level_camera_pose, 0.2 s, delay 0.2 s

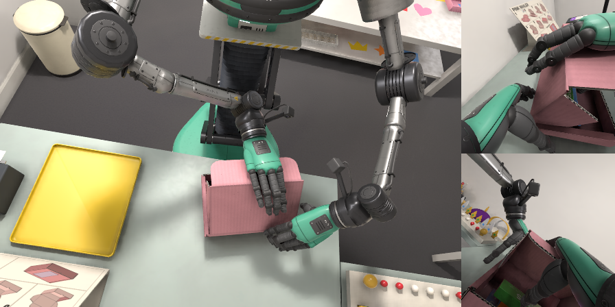R 160 633 193, 15 73 -67, 18 -69 -70, 96, tips 15 -13 123, 21 108 123, 4 106 126, -12 107 122, -28 104 102. L 213 693 150, -19 94 27, 81 0 58, 96, tips 15 12 123, 18 -110 122, 4 -106 125, -13 -107 122, -28 -105 102. Base. Camera 1524, 9 90 42, 99 -10 0
R540658298515573433518431430096t500500500i500500500m500500500r500500500l500500500 L553673287481594527581500558096t500500500i500500500m500500500r500500500l500500500 B500500500

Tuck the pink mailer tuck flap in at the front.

R539661303513581443520442421096t500501501i500495502l501499500 L553673288481594528583500556088t500500499i510516506
